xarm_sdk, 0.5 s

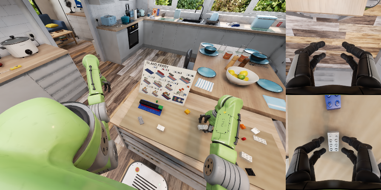R 545 -212 49, 0 0 -100, -88 -47 0, 44, tips 19 -30 147, 18 30 146, -18 30 147, -18 -30 147. L 405 529 146, 0 0 -100, -100 -4 0, 43, tips 18 30 146, 18 -29 146, -18 -30 146, -18 30 147. Base. Camera 103 38 680, 59 31 -75, 46 -89 0
right.set_servo_cartesian([544.6, -212.2, 49.3, 179.9, -0.2, -61.8])
right.set_gripper_position(296)
right.move_thumb(18.5, -29.9, 146.6)
right.move_index(18.4, 30.0, 146.4)
right.move_middle(-18.4, 30.4, 147.0)
right.move_ring(-18.4, -29.9, 146.8)
left.set_servo_cartesian([405.3, 529.0, 145.8, 180.0, -0.2, -87.5])
left.set_gripper_position(291)
left.move_thumb(18.3, 29.7, 146.4)
left.move_index(18.4, -29.4, 146.1)
left.move_middle(-18.4, -29.5, 146.2)
left.move_ring(-18.4, 29.7, 146.5)
base.move(0.0, 0.0, 0.0)

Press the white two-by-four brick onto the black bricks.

right.set_servo_cartesian([544.0, -212.3, 33.0, 179.8, 0.3, -61.9])
right.move_thumb(18.5, -29.5, 146.6)
right.move_middle(-18.4, 30.5, 147.0)
right.move_ring(-18.4, -30.0, 146.8)
left.set_servo_cartesian([405.4, 528.9, 145.8, 180.0, -0.1, -87.5])
left.set_gripper_position(293)
left.move_thumb(18.3, 29.9, 146.4)
left.move_index(18.4, -29.7, 146.1)
left.move_middle(-18.4, -28.8, 146.1)
left.move_ring(-18.4, 30.2, 146.4)
base.move(0.0, 0.1, 0.0)
